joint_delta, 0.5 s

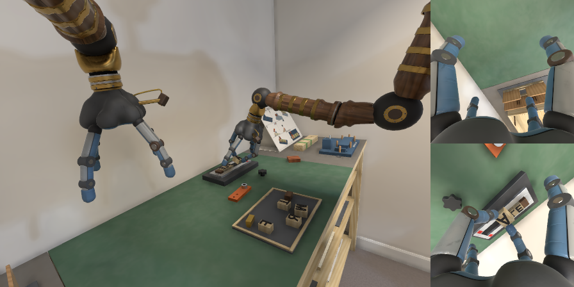R joints 18 10 -8 94 7 -80 -1, 722 -343 102, 41 2 -91, 90 -16 40, 30, tips 0 -25 178, 118 0 177, 0 25 178, -124 0 174. L joints 40 69 -91 84 71 -82 55, 760 193 248, 4 -8 -100, -98 -18 -2, 195, tips 0 110 179, 110 0 179, 0 -110 179, -110 0 179. Torso joints 606. Base. Camera 343 473 401, 51 -83 -25, -86 -50 -10

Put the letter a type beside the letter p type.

R509698507217517412507485t500515492i500500500m500479489r495500496 L501500500503500500501500 B500500500
